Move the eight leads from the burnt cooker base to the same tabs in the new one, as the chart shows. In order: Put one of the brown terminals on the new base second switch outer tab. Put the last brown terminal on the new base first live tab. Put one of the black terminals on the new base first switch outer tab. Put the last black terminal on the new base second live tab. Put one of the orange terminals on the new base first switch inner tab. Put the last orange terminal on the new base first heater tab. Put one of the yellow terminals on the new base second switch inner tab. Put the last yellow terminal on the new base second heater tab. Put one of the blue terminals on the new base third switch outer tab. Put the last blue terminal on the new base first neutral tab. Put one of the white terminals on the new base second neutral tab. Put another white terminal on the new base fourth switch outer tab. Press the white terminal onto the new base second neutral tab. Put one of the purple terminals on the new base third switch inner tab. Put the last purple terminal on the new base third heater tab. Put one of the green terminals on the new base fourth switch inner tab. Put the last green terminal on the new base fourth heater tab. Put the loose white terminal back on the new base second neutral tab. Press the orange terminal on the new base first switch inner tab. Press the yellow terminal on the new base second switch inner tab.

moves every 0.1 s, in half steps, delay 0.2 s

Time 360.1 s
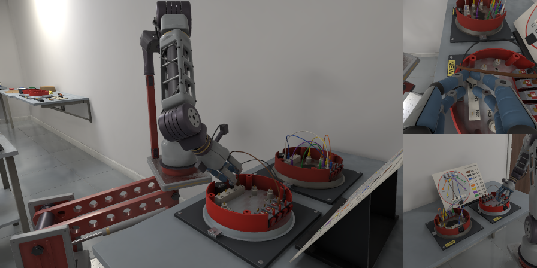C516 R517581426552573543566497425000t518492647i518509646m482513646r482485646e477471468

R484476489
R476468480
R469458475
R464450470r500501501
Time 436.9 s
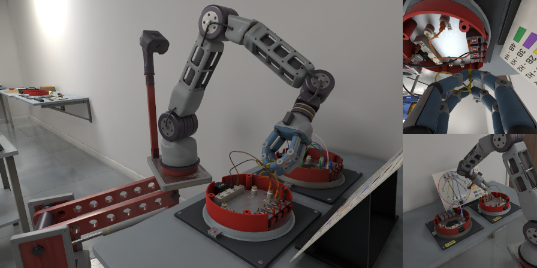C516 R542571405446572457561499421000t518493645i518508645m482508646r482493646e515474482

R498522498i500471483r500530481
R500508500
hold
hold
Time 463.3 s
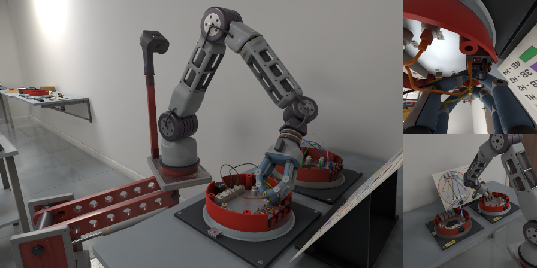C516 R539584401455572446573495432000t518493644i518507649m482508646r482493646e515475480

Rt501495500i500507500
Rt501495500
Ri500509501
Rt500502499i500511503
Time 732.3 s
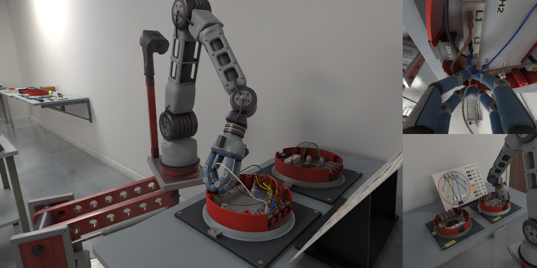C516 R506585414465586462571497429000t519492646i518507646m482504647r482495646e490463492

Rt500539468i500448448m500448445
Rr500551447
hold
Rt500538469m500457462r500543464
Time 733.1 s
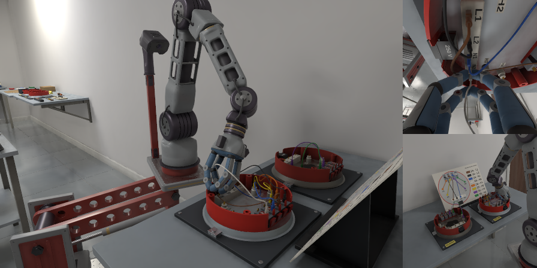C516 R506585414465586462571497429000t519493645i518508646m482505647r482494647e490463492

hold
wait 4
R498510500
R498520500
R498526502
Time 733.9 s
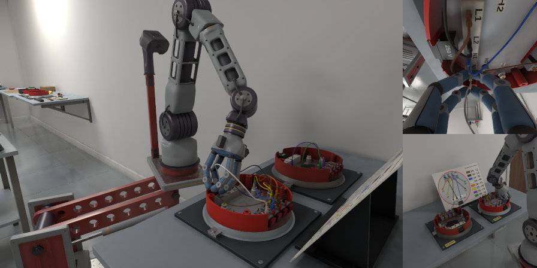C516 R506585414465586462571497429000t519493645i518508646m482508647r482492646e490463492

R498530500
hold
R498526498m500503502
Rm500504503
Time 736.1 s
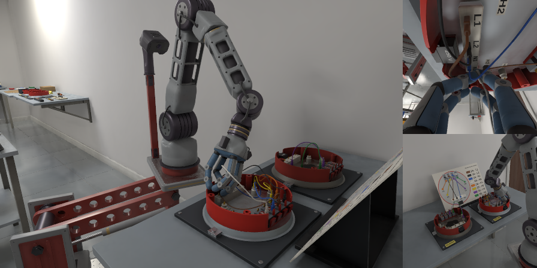C516 R507585416457581460568499426000t518507635i518513649m482509646r482492647e494464491

hold
Rt500518488i500445452m500501501
Rt500481511i500479491m500498501r500504500
Ri500493498m500496501r500505500
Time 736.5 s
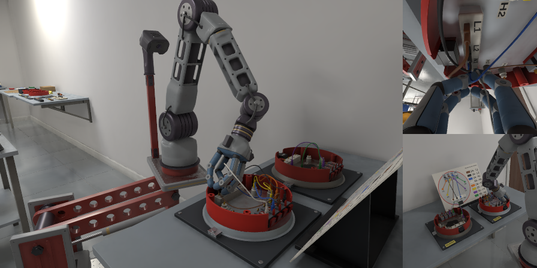C516 R507585416455579458567499426000t518507635i518513649m482509646r482492647e495465490

Rm500495500r500505500
Rm500494500r500506500
Rm500493499
Rt500501500i500496499m500494498r500505498
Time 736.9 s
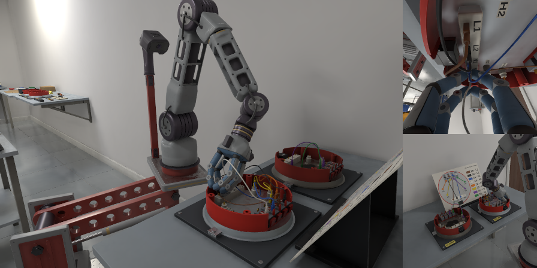C516 R507585416455579458567499426002t518489646i518507647m482508648r482494648e495465490

Rt500506498i500489495m500488494r500511494
Rt500510497i500484493m500483491r500517491
Rt500510496i500484492m500482490r500518490
R500500502
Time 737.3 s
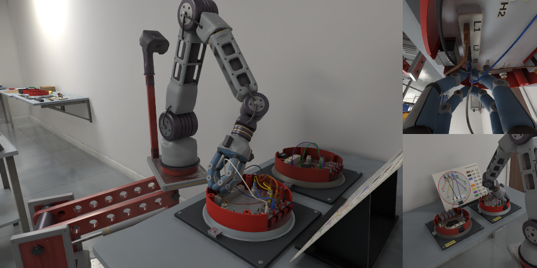C516 R507585416455578458567499426000t518491646i518504646m482506648r482495648e495465490

Ri500488494m500482491r500519491
hold
hold
hold
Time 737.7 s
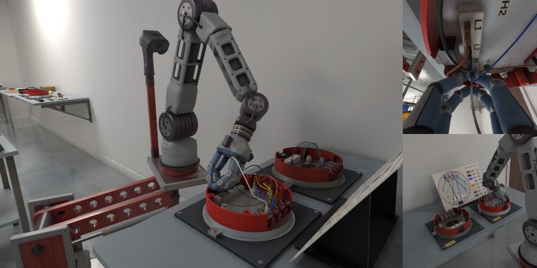C516 R507585416455578458567499426000t518493645i518499645m482506647r482495647e495465490

hold
hold
Rt500498499i500505502
Rt500495500i500503500
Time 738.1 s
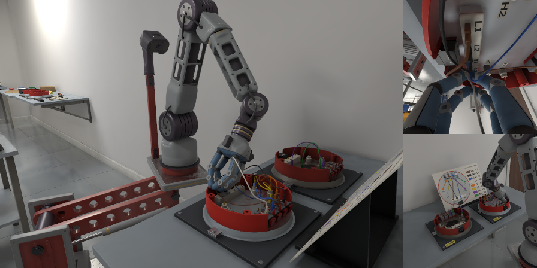C516 R507585416455578458567499426000t518492646i518499645m482506648r482496648e495465490

Ri500503500
Rt501493501i500503500
Ri500503500
Rt500497501
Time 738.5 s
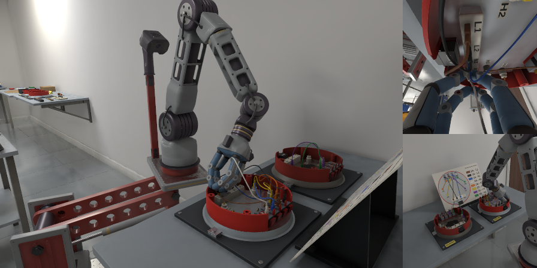C516 R508585416455579458567499426000t518487646i518502645m482506648r482496648e495465490

Ri500503500
Ri500503500
Ri500503500
Ri500503500
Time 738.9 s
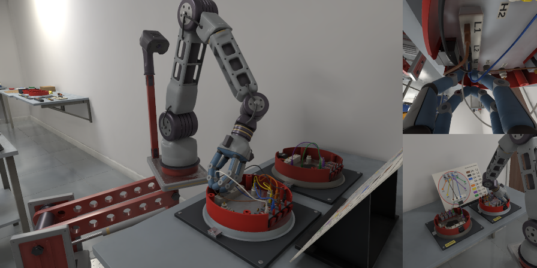C516 R507585416455579458567499426006t518484646i518505645m482506648r482496648e495465490

Ri500504500
Ri500504501
Ri500504501
R499500504i500505501
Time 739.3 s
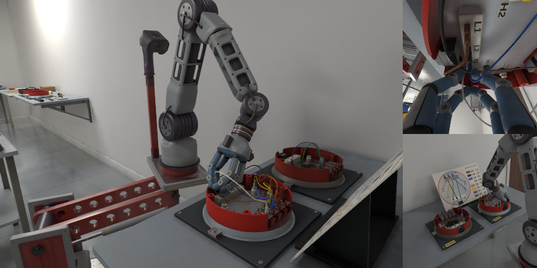C516 R507585416455579458567499426009t518484646i518509645m482506648r482496648e495465490

R497500509
R499500508i500504501
hold
Ri500502500
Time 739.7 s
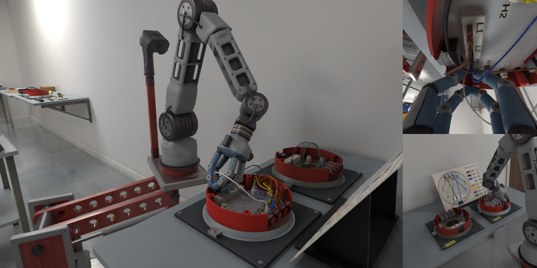C516 R507585417455579458567499426014t518484646i518514646m482506648r482496648e495464491

hold
Rt500504501i500497501
Rt500506500i500496500
Rt500506499i500495499
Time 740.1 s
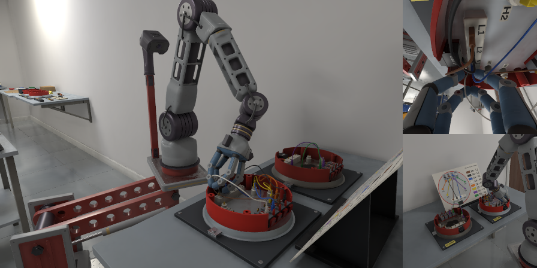C516 R507585418455579458567499426016t518484647i518516646m482506648r482496648e495464491

Rt500508498i500494498
Rt500507498i500494498
hold
Ri500495499
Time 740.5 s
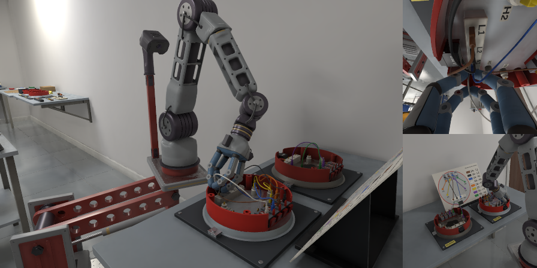C516 R507585418455579458567499426002t518492646i518510646m482506648r482496648e495464491

hold
hold
hold
hold
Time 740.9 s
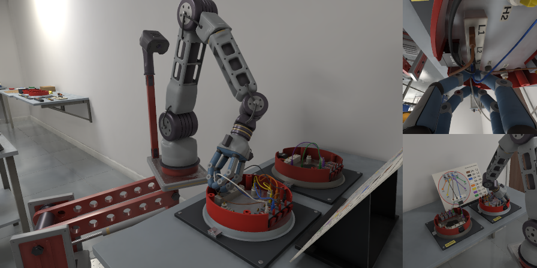C516 R507585418455579458567499426000t518494645i518508646m482506648r482496648e495464491

hold
Ri500498499
Rt500505498i500494498
hold
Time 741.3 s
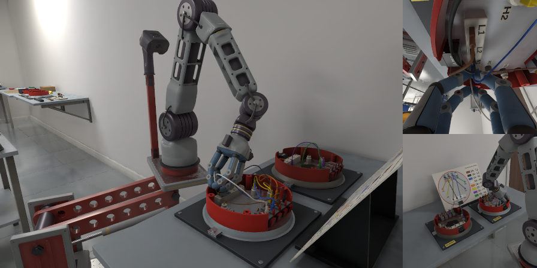C516 R507585418455579458567499426000t518494646i518508646m482506648r482496648e495464491

hold
hold
Ri500495498
hold
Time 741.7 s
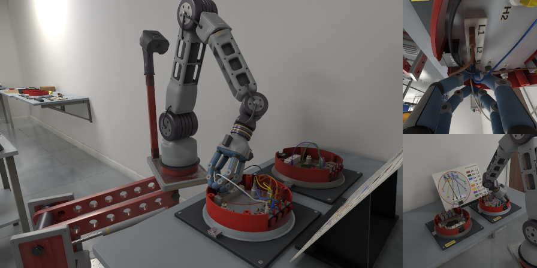C516 R507585418455579458567499426000t518494645i518508646m482506648r482496648e495464491

hold
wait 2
R500494498
R498490498
R498486498
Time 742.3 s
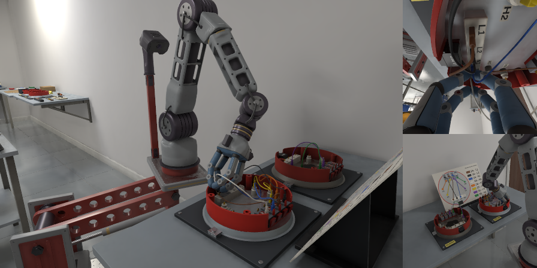C516 R507585418455579458567499426000t518495645i518508646m482506648r482496648e495464491

R498484498
R499484496
R499486496
R500492498
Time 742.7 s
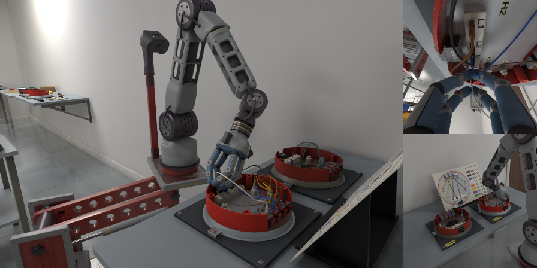C516 R507582417455579458567499426000t518495645i518508646m482506648r482496648e493463493

hold
hold
R500500500500498502500
R501498496500490500500
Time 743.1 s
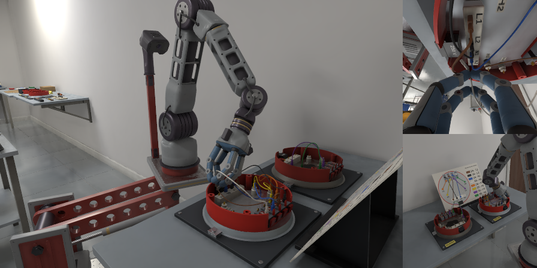C516 R507581417455579458567499426000t518495645i518508646m482506648r482496648e492463494

R503496491502482498500
R504496489502482498500
R508498486502484498500
R510500486502486498500
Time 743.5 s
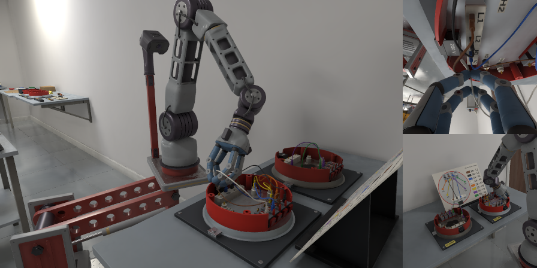C516 R507580416459579455574499432000t518495645i518508646m482506648r482496648e491463495

R512500486502488500500
R510502486502490500500
R508502488500492498500
R505500493
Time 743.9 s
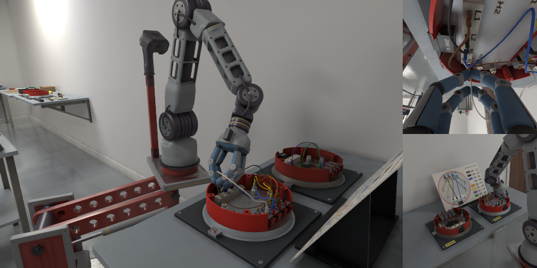C516 R510580412464580452580500440000t518495645i518508646m482506648r482496648e490463495

hold
hold
hold
R496502503
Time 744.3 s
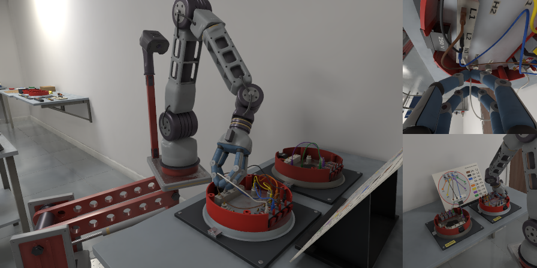C516 R511580411466580451581499442000t518495645i518508646m482506648r482496648e490463495

R493504505
R495502507500508502500
R497502509500516502500
R500502512498520502500
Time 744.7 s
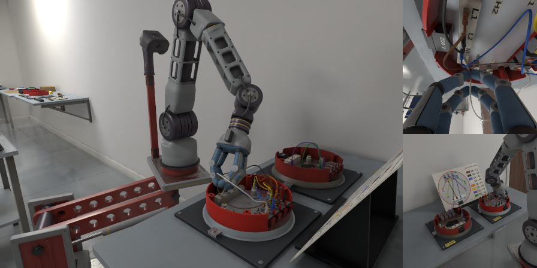C516 R510581412466580451581499441000t518495645i518508646m482506648r482496648e490463495

R500498514496520503500
R500498514498520502500
R500500512498516502500
R499500508498510500500
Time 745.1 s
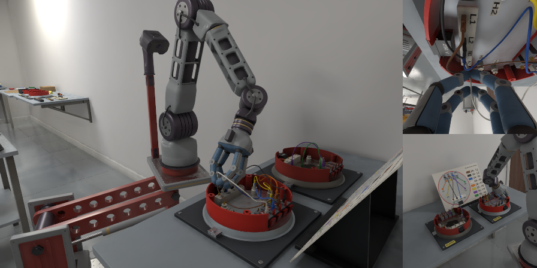C516 R509580415458579455572499430000t518495645i518508646m482506648r482496648e493464493

R500500502500504500500
hold
hold
hold
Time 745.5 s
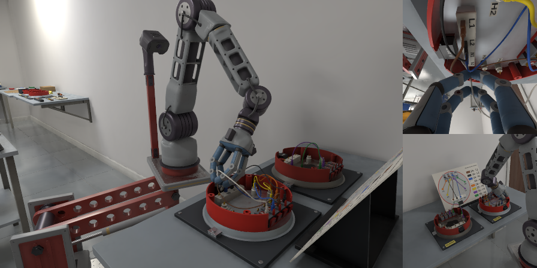C516 R509581416454578458567499426000t518495645i518508646m482506648r482496648e494464493

R497498492
R494498487
R500502486
R508504488
